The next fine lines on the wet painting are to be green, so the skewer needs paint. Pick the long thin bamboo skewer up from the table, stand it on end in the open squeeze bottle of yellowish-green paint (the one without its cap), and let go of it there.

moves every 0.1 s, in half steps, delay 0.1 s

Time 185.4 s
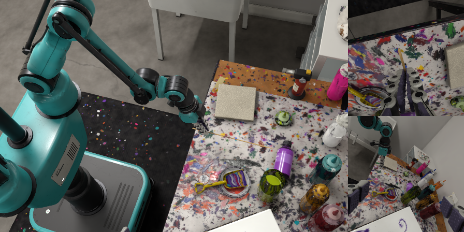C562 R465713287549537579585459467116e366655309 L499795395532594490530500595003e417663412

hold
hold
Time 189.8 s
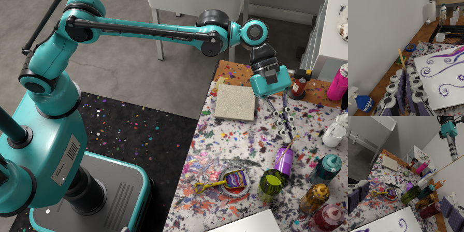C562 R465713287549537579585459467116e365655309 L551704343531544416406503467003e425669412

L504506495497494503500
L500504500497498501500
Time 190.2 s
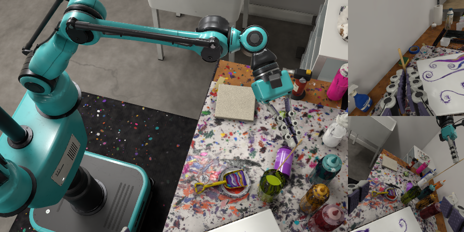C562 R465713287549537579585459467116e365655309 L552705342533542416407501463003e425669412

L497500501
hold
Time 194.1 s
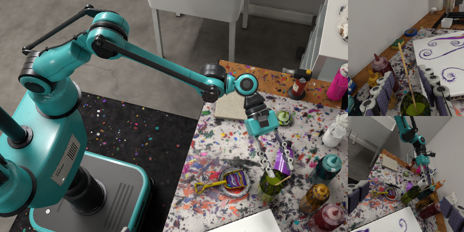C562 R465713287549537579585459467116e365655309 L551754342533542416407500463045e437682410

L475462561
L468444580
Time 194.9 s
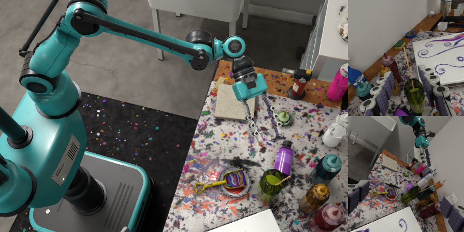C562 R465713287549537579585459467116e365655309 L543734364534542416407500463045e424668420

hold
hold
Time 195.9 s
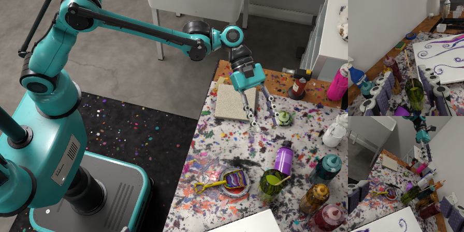C562 R465713287549537579585459467116e365655309 L542731367533542416407500463045e423667421

hold
hold
hold
L497500501
done
